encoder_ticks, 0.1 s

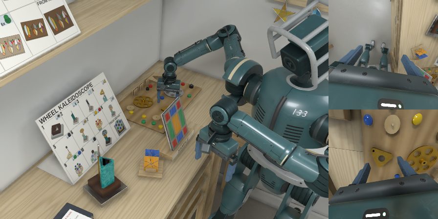R joints 80 139 -116 99 93 -57 -81, 3 -628 67, 0 1 -100, 63 -78 -1, 77. L joints 103 8 -80 87 -77 102 -99, 415 -31 342, 0 0 -100, 0 -100 0, 110. Torso joints 454. Base. Camera 1119 415 1145, -58 -55 -60, -72 69 6
2955,3627,726,3179,3110,1404,1124,77,3223,2144,1132,3039,1170,3206,923,110,454,0,0,2048

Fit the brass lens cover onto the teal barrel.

2972,3614,692,3163,3100,1426,1126,77,3223,2144,1132,3040,1170,3207,922,110,454,0,0,2048
